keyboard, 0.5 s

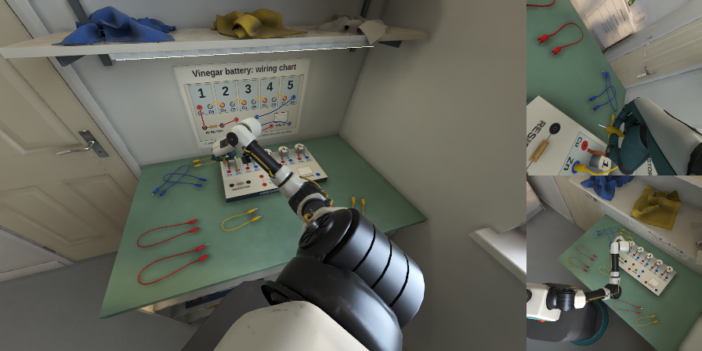R -168 505 588, -10 91 40, -99 -4 -16, 1, tips 17 35 105, 19 56 107, 7 45 63, -10 42 56, -22 42 51. Base. Head -50 45. Camera 1503, 1 71 70, 100 -1 0

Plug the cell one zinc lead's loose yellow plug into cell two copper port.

> d79 f32 w61 i22 q4 j3 x1 thumb -1 -8 4 index -2 7 4 middle 0 1 -1 ring 1 1 -1
